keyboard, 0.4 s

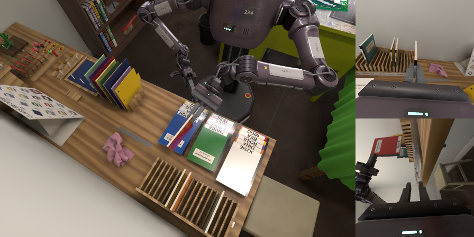R 17 923 608, 27 0 -96, 0 100 -1, 20. L 0 669 320, -63 35 -70, -77 -14 62, 6. Base. Camera 950, -7 90 43, 100 8 0

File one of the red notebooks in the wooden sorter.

L> a2 r4 s9 k10 q8 l2 x6
